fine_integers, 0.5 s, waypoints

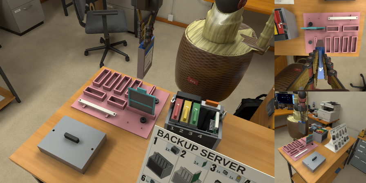R 473 -122 330, 0 0 -100, 27 -96 0, 9. Camera 991 269 737, -54 -43 -72, -64 77 2
47307,-12232,33035,31076,4279,39,949

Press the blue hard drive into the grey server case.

48253,6135,38414,30977,5149,59,0
